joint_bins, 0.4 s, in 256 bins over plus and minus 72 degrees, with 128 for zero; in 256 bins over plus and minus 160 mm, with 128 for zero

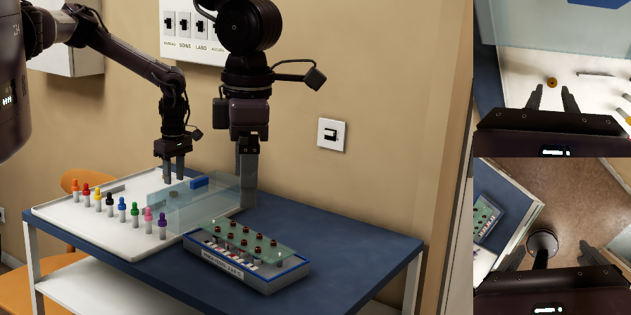R joints 135 32 -130 98 -72 34 148, 505 -199 355, 0 0 -100, 0 -100 0, 110. L joints 87 84 -120 76 -58 7 42, 359 593 66, 0 0 -100, -68 -74 0, 38. Torso joints 892. Base. Camera 452 -897 620, 6 95 -31, 100 -5 2

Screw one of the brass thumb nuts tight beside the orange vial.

128 128 128 128 128 128 128 255 125 126 127 126 131 129 129 87 128 128 128 128
